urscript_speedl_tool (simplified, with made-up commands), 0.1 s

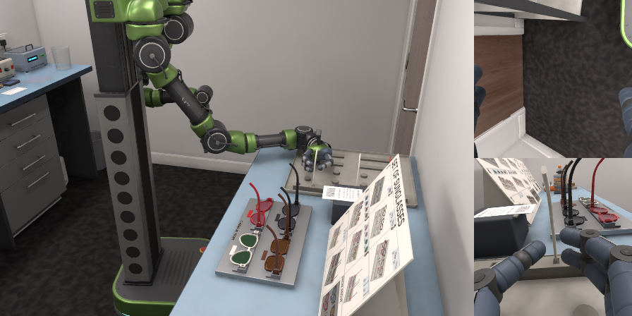R 253 682 1303, -26 1 -97, -97 0 26, 14, tips 0 -16 145, 12 15 147, -12 15 147. L -102 832 1828, 50 84 -20, -81 53 25, 126, tips 0 75 145, 12 -74 147, -12 -74 147. Base. Camera 1652, -1 44 90, 100 2 0

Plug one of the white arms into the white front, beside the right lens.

right: speedl(in_tool([0.006, 0.001, 0.058, 0.00, 0.00, 0.00]), a=5)
right: rq_move(228)
right: set_thumb([0.000, 0.000, 0.000])
right: set_index([0.000, 0.000, 0.000])
right: set_middle([0.000, 0.000, 0.000])
left: speedl(in_tool([0.000, 0.000, 0.000, 0.00, 0.00, 0.00]), a=5)
left: rq_move(0)
left: set_thumb([0.000, 0.000, 0.000])
left: set_index([0.000, 0.000, 0.000])
left: set_middle([0.000, 0.000, 0.000])
set_base([0.000, 0.000, 0.00])
